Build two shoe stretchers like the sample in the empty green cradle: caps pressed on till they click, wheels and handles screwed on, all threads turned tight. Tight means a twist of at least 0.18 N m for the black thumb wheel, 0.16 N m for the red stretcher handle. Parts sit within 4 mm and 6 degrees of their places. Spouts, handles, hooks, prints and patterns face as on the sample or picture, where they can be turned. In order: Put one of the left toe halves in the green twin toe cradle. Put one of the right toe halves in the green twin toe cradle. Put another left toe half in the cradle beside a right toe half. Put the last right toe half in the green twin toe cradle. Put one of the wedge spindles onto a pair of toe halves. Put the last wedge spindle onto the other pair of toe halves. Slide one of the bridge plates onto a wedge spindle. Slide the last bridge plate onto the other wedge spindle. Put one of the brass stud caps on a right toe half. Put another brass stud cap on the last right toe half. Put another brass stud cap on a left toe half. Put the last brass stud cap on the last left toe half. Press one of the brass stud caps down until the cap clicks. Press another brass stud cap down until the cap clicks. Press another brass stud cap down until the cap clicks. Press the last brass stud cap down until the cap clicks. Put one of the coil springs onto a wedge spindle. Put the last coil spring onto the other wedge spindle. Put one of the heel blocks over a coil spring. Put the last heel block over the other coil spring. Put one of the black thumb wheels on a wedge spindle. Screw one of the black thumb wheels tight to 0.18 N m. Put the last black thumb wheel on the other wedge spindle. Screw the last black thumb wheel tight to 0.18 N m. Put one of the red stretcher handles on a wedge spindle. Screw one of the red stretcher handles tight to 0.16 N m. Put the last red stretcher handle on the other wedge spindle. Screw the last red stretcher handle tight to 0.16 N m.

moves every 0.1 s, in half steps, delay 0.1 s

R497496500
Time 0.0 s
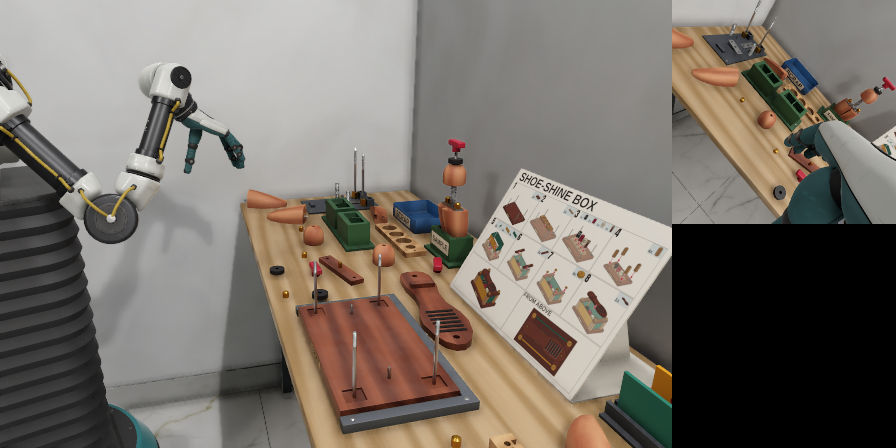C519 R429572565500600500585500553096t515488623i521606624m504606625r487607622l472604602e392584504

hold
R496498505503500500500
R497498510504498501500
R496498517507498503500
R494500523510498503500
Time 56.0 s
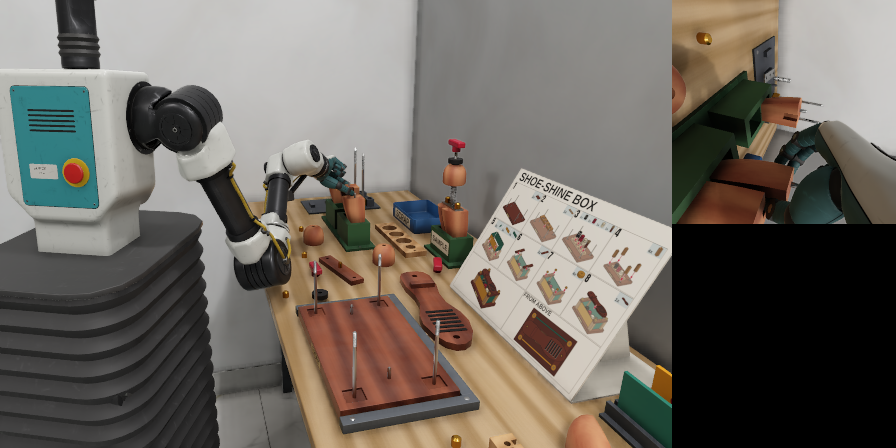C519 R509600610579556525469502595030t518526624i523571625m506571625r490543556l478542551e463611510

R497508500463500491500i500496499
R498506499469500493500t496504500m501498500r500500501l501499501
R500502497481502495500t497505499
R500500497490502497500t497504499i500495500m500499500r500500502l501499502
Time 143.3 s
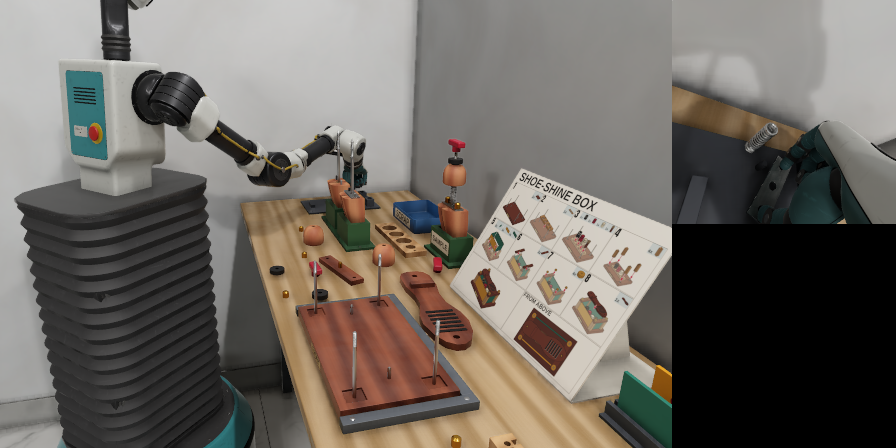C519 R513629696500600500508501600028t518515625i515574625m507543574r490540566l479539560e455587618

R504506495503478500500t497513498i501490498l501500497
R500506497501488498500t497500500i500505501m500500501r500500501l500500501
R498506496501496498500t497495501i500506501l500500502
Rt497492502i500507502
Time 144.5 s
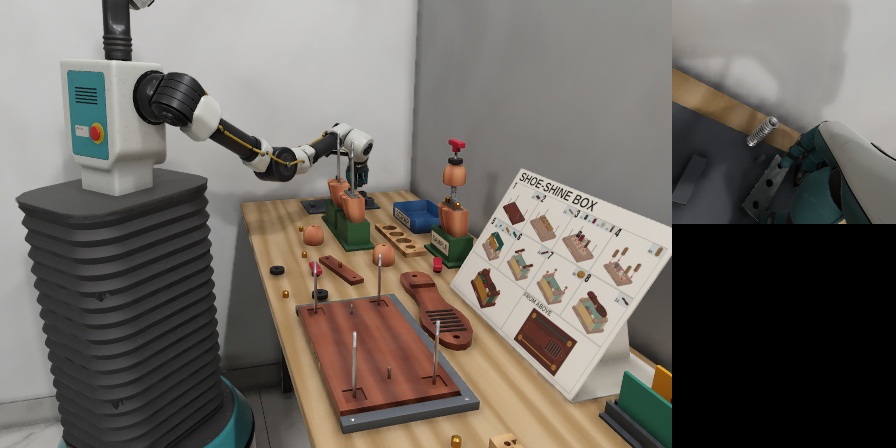C519 R514628695500600500501500600033t513512625i515577626m507543574r490540566l479539559e457585618

R490492497500530500500i500499500
R491496498500524500500
R494496501500514500500
R497496500
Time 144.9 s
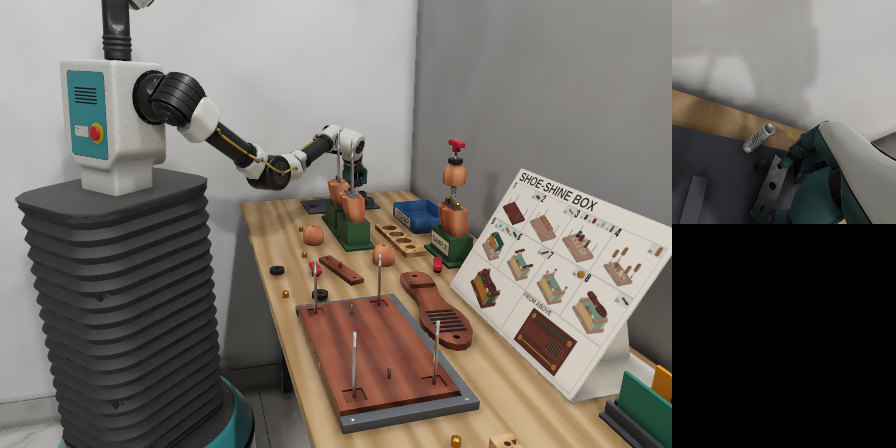C519 R512628695500600500517500599028t515517624i515576626m507543574r490540566l479539559e454589616

hold
hold
R498502499501502498500
R497508500502502497500
R497510500503498500500
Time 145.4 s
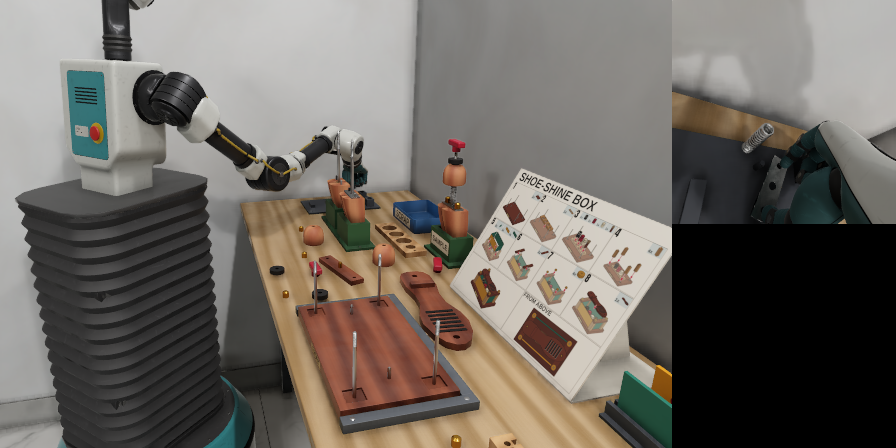C519 R513629695501600501519499598028t515517624i515576626m507543574r490540566l479539559e453590616

R499506502503494500500
R498506499500486500500
R500506497500476500500t500502500
R501506496500470500500t499502500
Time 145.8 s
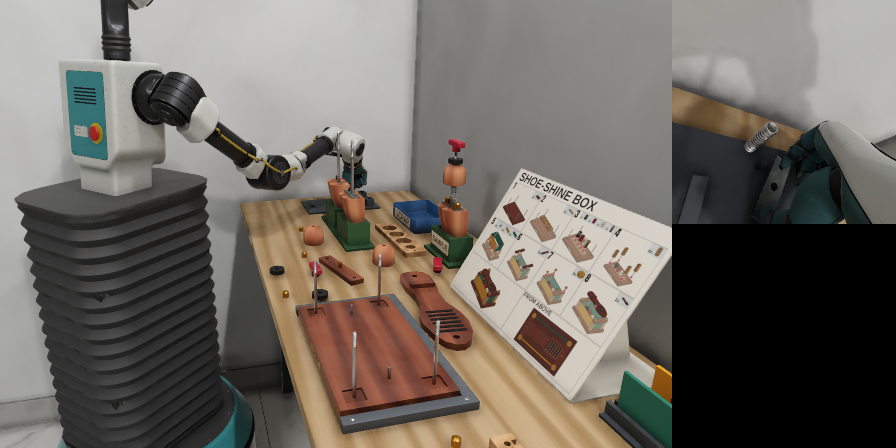C519 R513629695500600501509498600028t517516624i515576626m507543574r490540566l479539559e455587617

R502506494500470500500
R502506494500476500500t497501500
R499506494500484500500t497501501
R498506496500490500500t496500501
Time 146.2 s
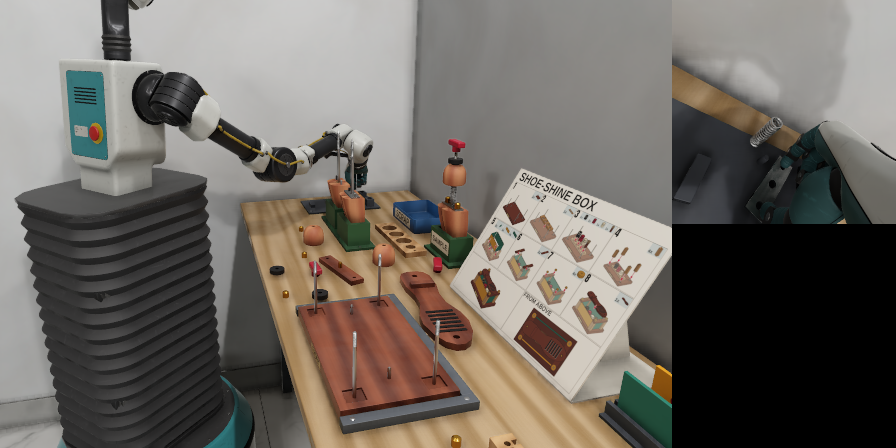C519 R513629695500600501492499600026t517519624i515577626m507543574r490540566l479539559e459583618

Ri500500499
Rt496499500
hold
Rt497498500
Ri500500501
hold
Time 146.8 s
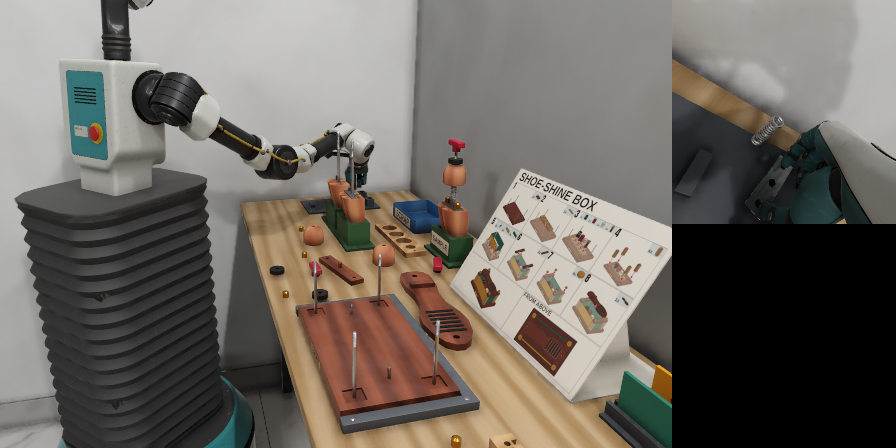C519 R514629695500600501490499600027t515518625i515577625m507543574r490540566l479539559e459582618

R497504498t498498500
R497498498
R497488498
R500470497t499498500
R506452499t501500500
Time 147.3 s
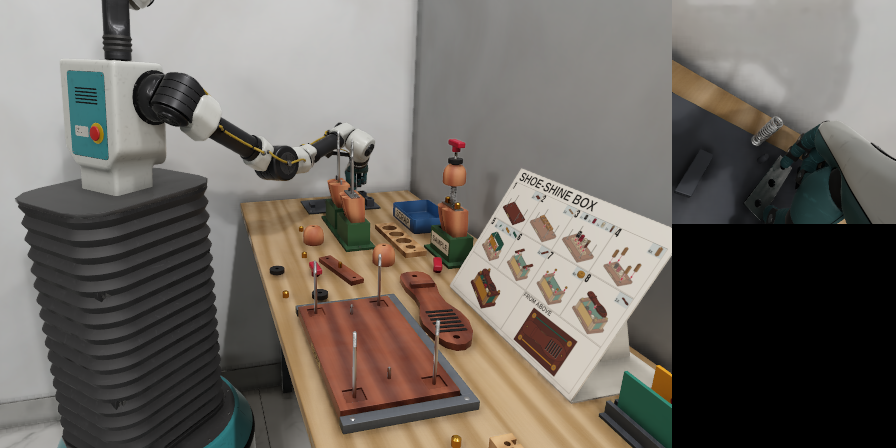C519 R514628695500600501490499600028t513517625i515577626m507543574r490540566l479539559e459582618

R520450503t502500500
R532460508t502501500
R529474508
R516482505
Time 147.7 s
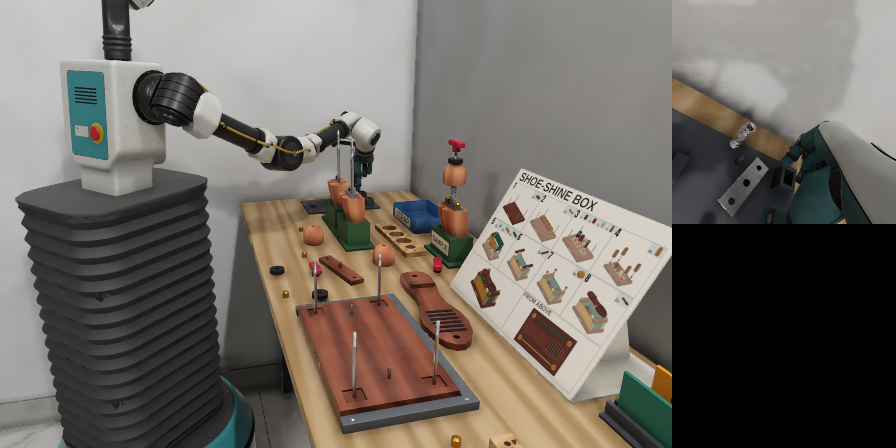C519 R520619696500600501490499599028t515517625i515577626m507543574r490540566l479539559e464573621

R504490501
hold
R497496498
hold
hold
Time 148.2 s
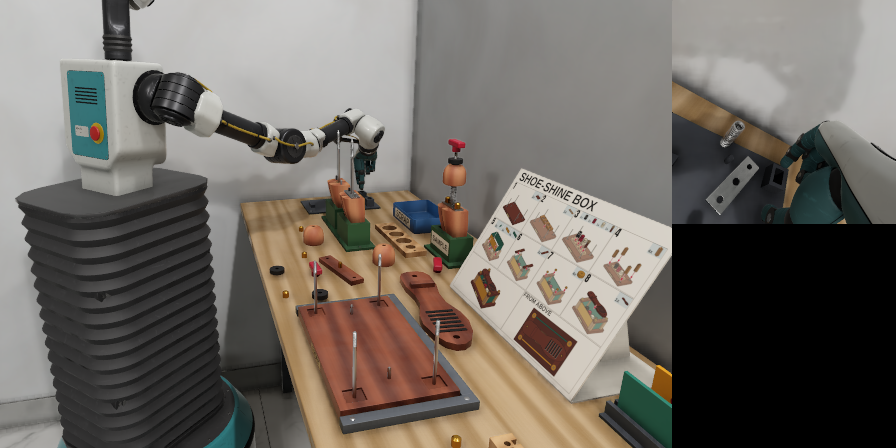C519 R521618696500600501490499599028t515517625i515577626m507543574r490540566l479539559e464571622

Rt500497500i500504500
Rt500488501i500514501
Rt500478500i500523499
Rt500476499i500522498
Rt500482497i500515497
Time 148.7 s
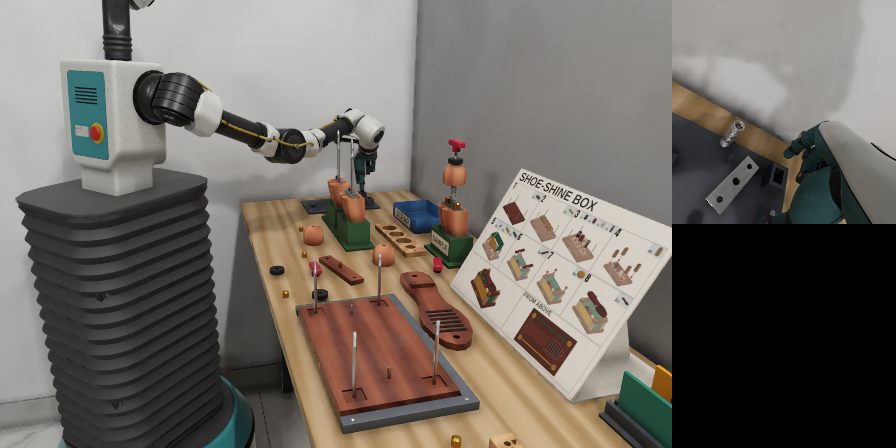C519 R521618696500600501490499599053t515501625i515595626m507543574r490540566l479539559e464571622

Rt500491498
hold
hold
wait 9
Rt500514501i500491501
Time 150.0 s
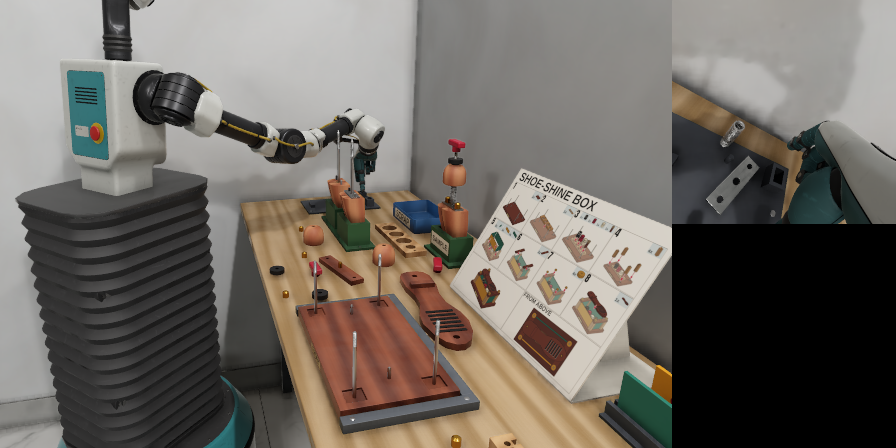C519 R521618696500600501490499599071t515488623i515604624m507543574r490540566l479539559e464571622

Rt500517499i500488501
Rt500515497i500489500
Rt500510491
Rt501511484i500492488
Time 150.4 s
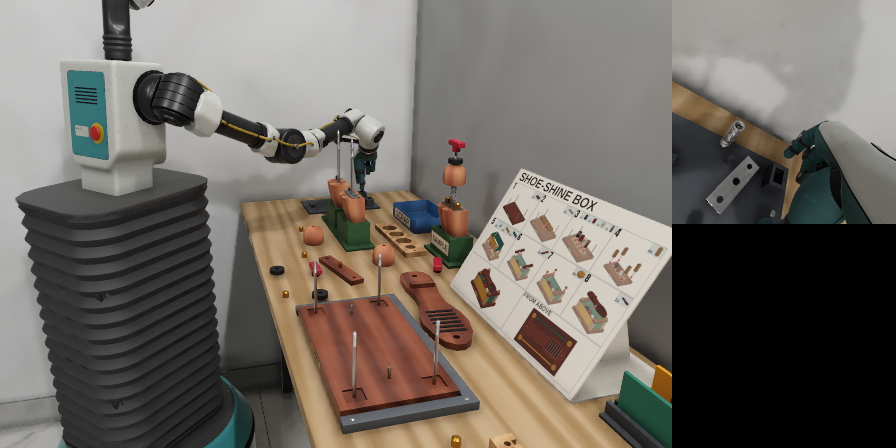C519 R521618696500600501490499599046t515506622i515590626m507543574r490540566l479539559e464571622

Rt501510486i501488482
Rt501511491i501490484
Rt500503497i501491492
Rt500505499i500497498
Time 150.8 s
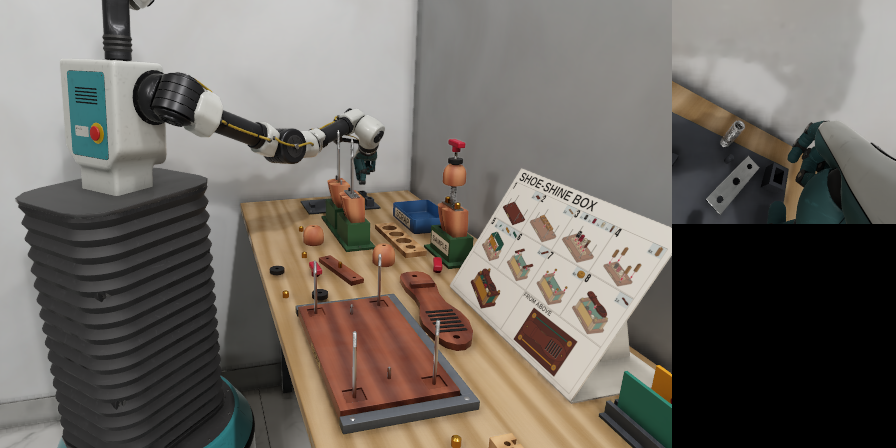C519 R521618696500600501490499599025t516520606i516576608m507543574r490540566l479539559e464571622

Rt500499500
Rt500503500i500498500m500500499r500500499l500500499
Rt500499500i500499500m499500500r500499500l501500500
Rt500501500i500497500r500500499
Rt500499500i500500501m500500501r500500501l500500501
Rt500501500i500497500m500500499r500500499l500500499
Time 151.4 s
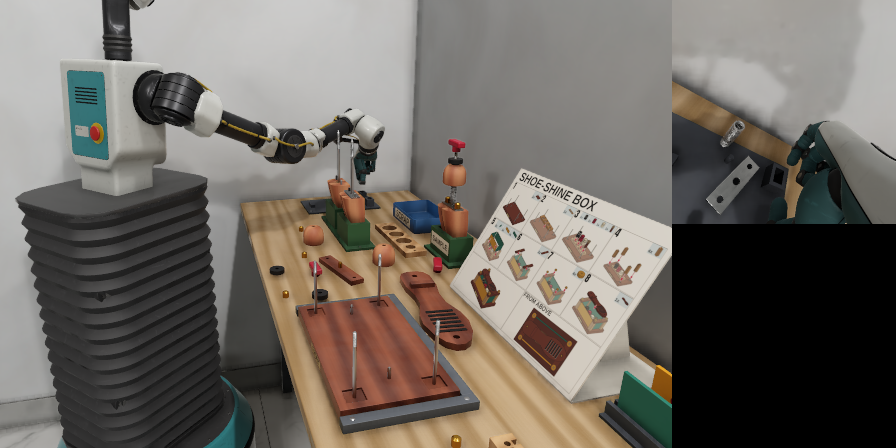C519 R521618696500600501490499599022t516521606i517572608m506543574r490540566l479539559e464571622

Rt500499500i500499500m501500500r500500501l500500501
R496496499500502500500t500502500i500496499m500500499r500500499l500500499
R496494499502508501500i500501500m500500501r500500501l500500501
R497494498503516502500i500501500
R498494496503530505500
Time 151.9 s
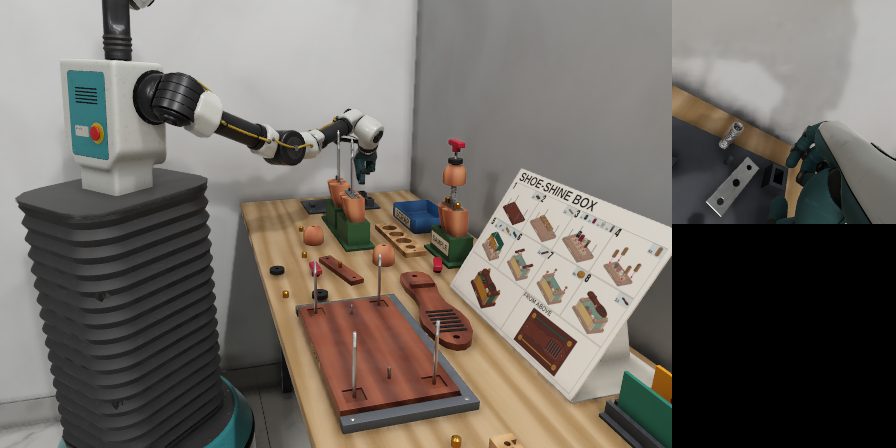C519 R521618697499600502496498600020t516523606i517571607m506543574r490540566l479539560e463574621

R497496495504542508500
R494496495507552511500
R493498497507560511500
R493500497507564511500
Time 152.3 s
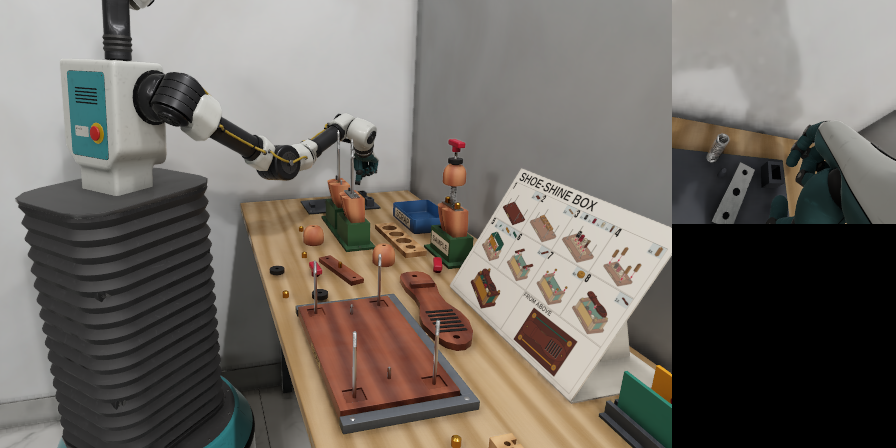C519 R520618696494599508533495594019t516523606i517571607m506543574r490540567l479539560e458585616

R492500494507566511500
R491500493507566511500
R492500491508566509500
R489504488508566509500
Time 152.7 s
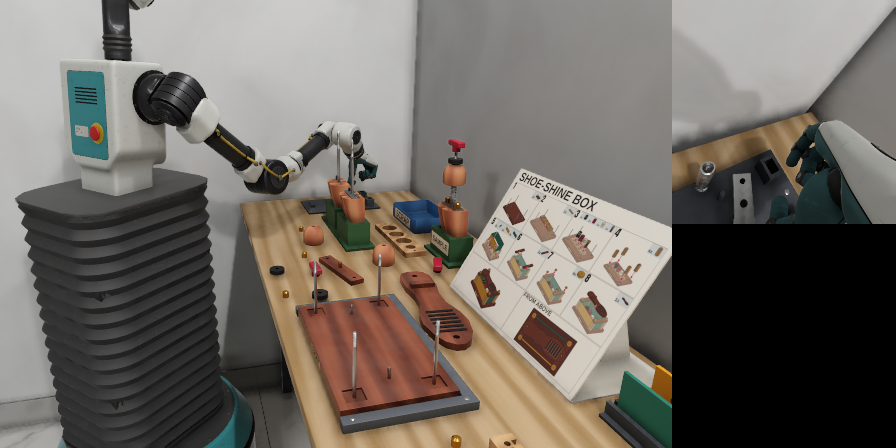C519 R519619695492598517574494568019t516523606i517571607m506543574r490540567l479539560e450593615

R486508489508566509500
R482512493507566508500
R479518501507562508500
R477522507507552508500
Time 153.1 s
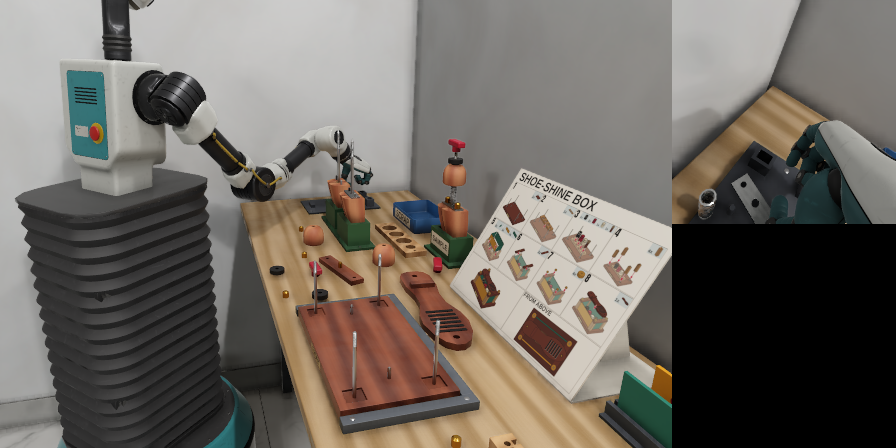C519 R516622694496596526597497526019t516523606i517571607m506543574r490540567l479539560e441596617

R480522509505540507500
R487516507503528502500
R492506504502516501500
R494500501
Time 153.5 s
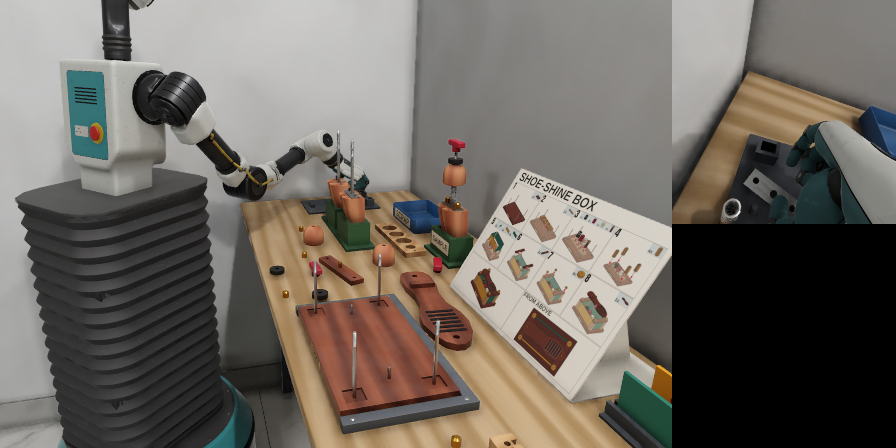C519 R513626696499596529600499504019t516523606i517571607m506543574r490540567l479539560e437596620

R497496500500502500500
hold
R497496500
R498500499
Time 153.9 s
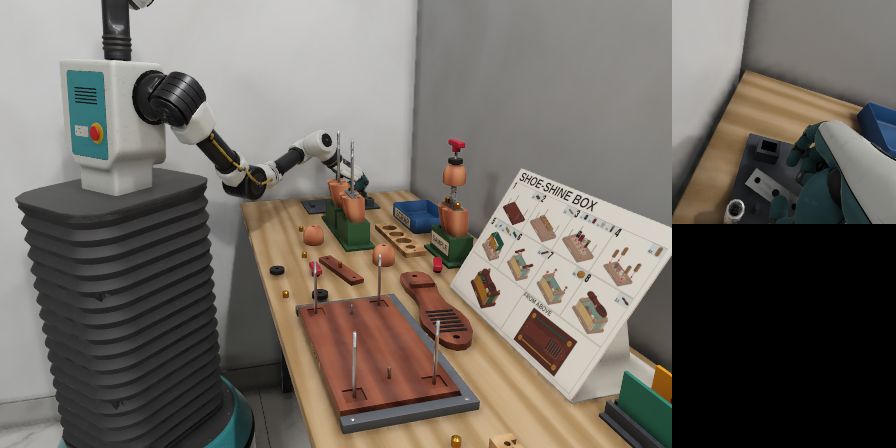C519 R513626696500596529600500503019t516523606i517571607m506543574r490540567l479539560e437596620

R498508499
R500518497500498500500
R500528497
R498530499
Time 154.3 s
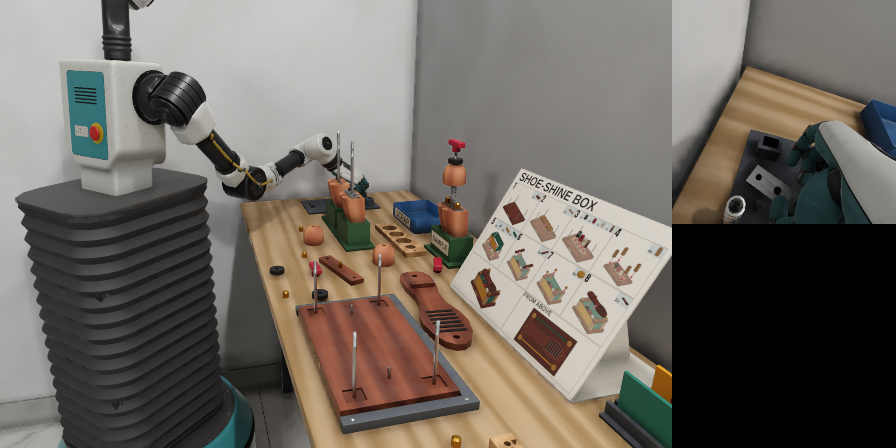C519 R513630695499596529600500504019t516523606i517571607m506543574r490540567l479539560e437597620

R498526499
R498516499
hold
hold
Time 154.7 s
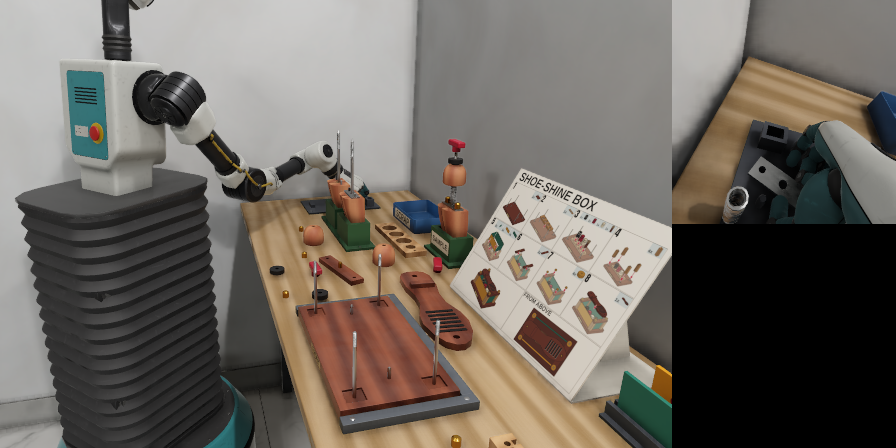C519 R513634695499596529600500504019t516523606i517571607m506543574r490540567l479539560e437597619

Rt501504500i500495500
hold
R497498500i501495500
Rt500503500i500495500
Ri500495500
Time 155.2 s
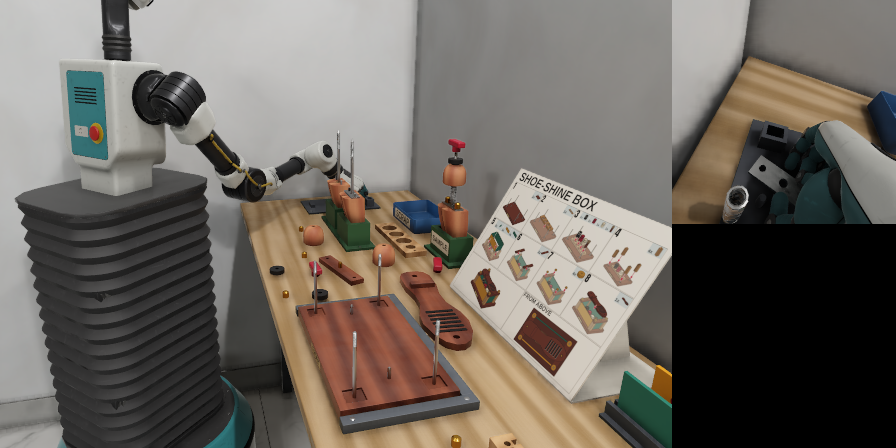C519 R513635695499596529600500504014t517526606i517566608m506543574r490540567l479539560e437597619

Rt500502500i500495500
Rt500499500i500499500r500500499
Rt500501500i500498499m500500499l500500499
Rt501504499i501496498m500500497r500500497l501500497
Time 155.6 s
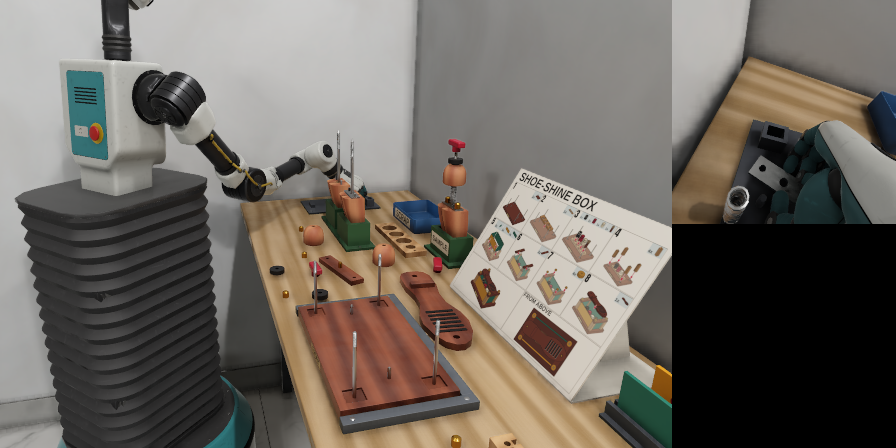C519 R513635696499596529600500504011t517527606i518563608m506543574r490540566l479539560e437597619

Rt500505498i501495497r500500497
Rm500500497r500500497l501501497
Rt500506497i501493497m500500497r500500497l501500497
Rt500505498m500500497r500500497l500500498
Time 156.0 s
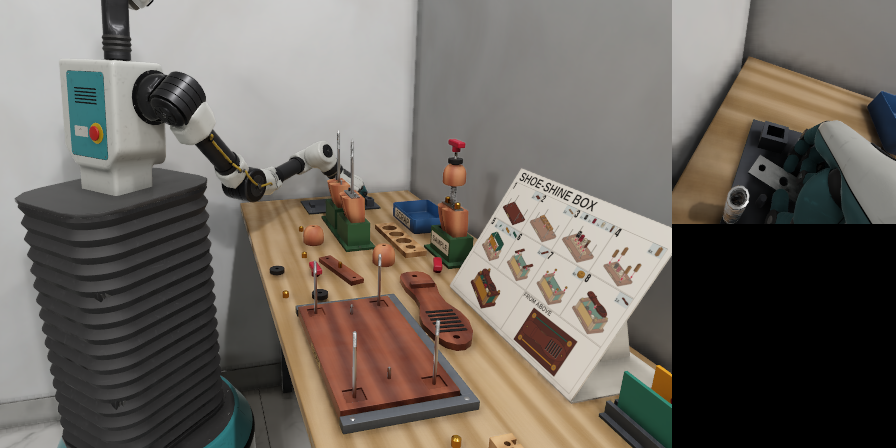C519 R513635696499596529600500504010t517529606i518564607m506543571r490540563l479540556e437597619

Rm500500497r500500497l500500498
hold
Rm500500497r500501497l500501498
R498492499
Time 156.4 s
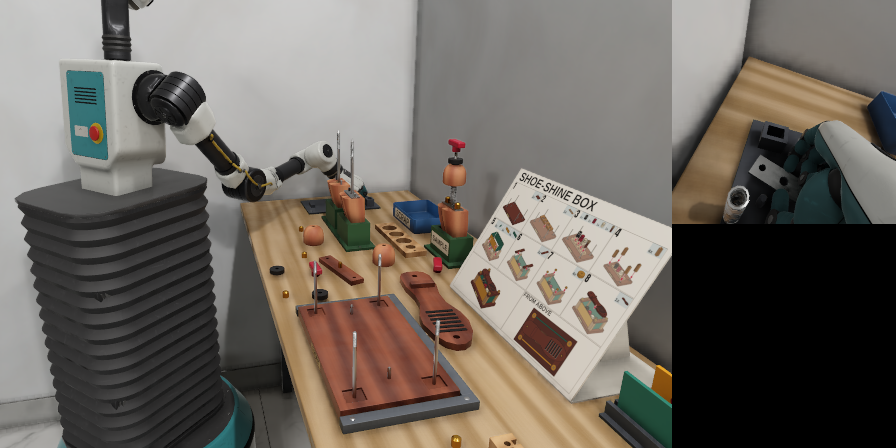C519 R513634696499596529600500504010t517529606i518564608m506543567r490540559l479540554e437597619

R498486499m500500497l500501498
R497480500500500500500t500503498i501494498r499501498
R497474500t500502499i501496499m500501499r499501499l500501499
R497472500m500501501r499501500l500500501
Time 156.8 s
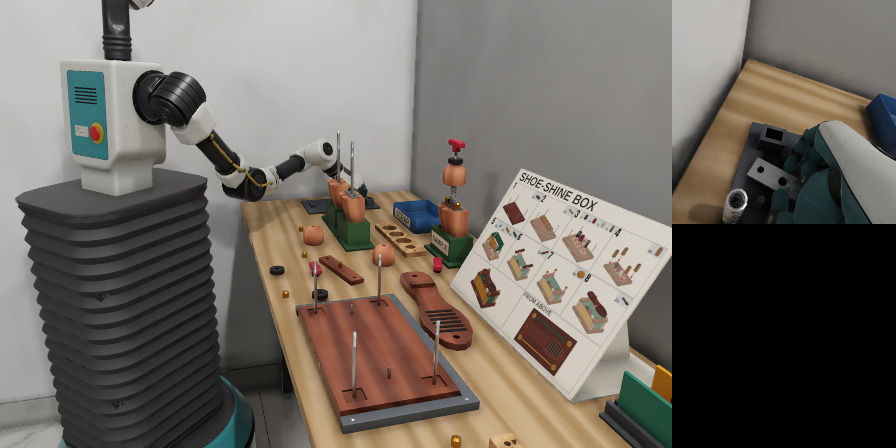C519 R513632695499596529600500504010t517529607i518563608m506544564r490541557l478541552e437597619

R498472499t500502498r500501502
R498474499t500503498i500495498
R498480499r500501500
Rt500504498i501494497m500500499r500501499l500501499
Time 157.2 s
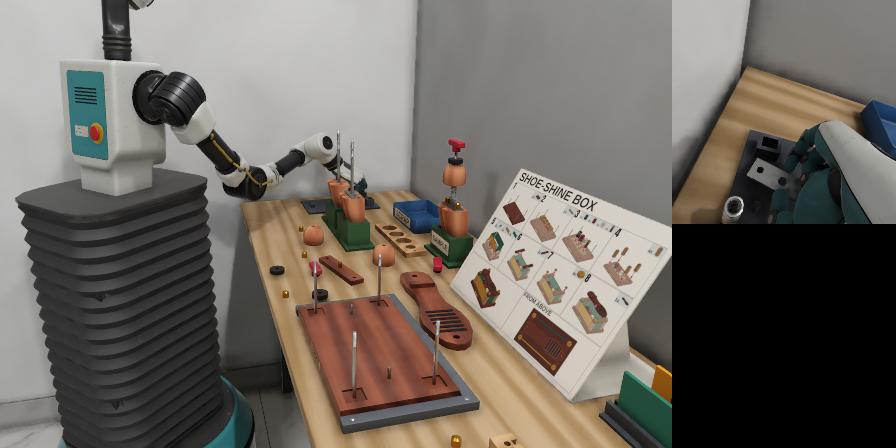C519 R513627695499596529600500504010t518529607i518563609m506544565r490542558l478541553e437596620

R497494500t500503498m500500498r500501498
Rt500502498i501496498m500500499r500500499
Rm500500501r500499501l501499501
R497492498m500500502
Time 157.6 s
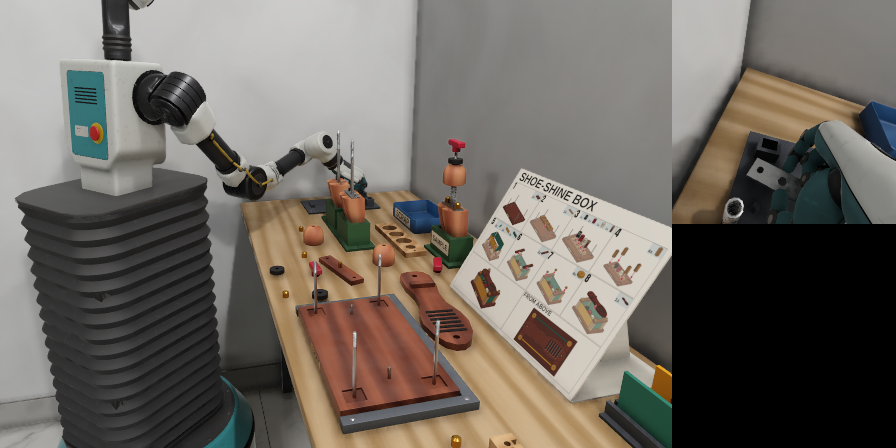C519 R513627695499596529600500504010t518529607i518564608m506544564r490542557l478541552e437596620

R495486496m500500502
R493472492499500502500
R488454486496500505500
R482438475495500506500
